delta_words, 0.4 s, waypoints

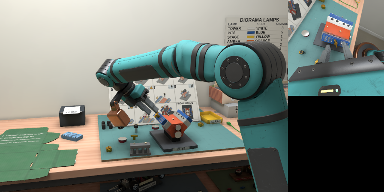R 27 325 1052, 69 70 18, 58 -39 -72, 37. Camera 473, 0 24 97, 100 1 0

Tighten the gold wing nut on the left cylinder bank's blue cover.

R right 3 down 3 near 1 tipaway 1 cw 1
